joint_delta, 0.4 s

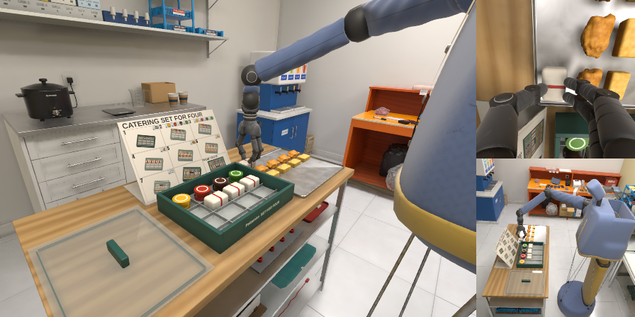R joints 88 42 -116 83 -63 1 -50, 829 -374 60, 0 0 -100, -100 -3 0, 28, tips 0 -26 177, 15 24 179, -15 25 178. Torso joints 863. Base. Camera 132 407 471, 65 -66 -37, -71 -71 3

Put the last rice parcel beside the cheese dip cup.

R515507506515484503504485t500514496i500489496m500490497 B500500500
